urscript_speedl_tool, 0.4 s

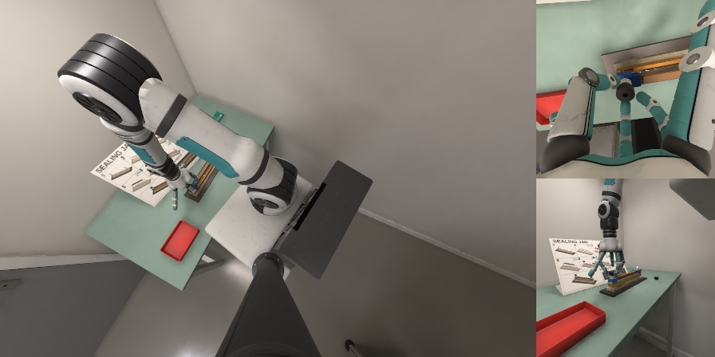R -387 829 281, 0 100 0, 100 0 -1, 36, tips 0 -26 146, 112 -37 130, 15 21 146, -15 21 146, -113 -37 129. Base. Camera 927, 0 93 36, 100 0 0

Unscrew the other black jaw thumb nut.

speedl(in_tool([0.000, 0.000, 0.000, 0.00, 0.00, 0.12]), a=5)
rq_move(202)
set_thumb([0.000, 0.005, 0.000])
set_index([0.000, 0.000, 0.000])
set_middle([-0.004, -0.004, 0.000])
set_ring([0.003, -0.007, 0.000])
set_little([0.000, 0.000, 0.000])
set_base([0.000, 0.000, 0.000])
